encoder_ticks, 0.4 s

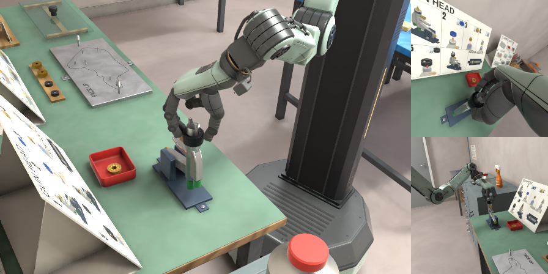R joints -12 31 85 -39 -107 69, 692 9 179, 0 0 -100, 31 -95 0, 42, tips 16 25 148, 32 86 150, 9 87 150, -13 52 68. Torso joints 684. Base. Camera 1302 503 747, -64 -48 -60, -63 77 5
1910,2404,3015,1607,831,2833,42,16,25,148,32,86,150,9,87,150,-13,52,68,684,0,0,2048

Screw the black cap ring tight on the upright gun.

1899,2379,3156,1576,805,2778,73,19,9,149,31,103,150,8,103,150,-13,49,78,684,0,0,2048
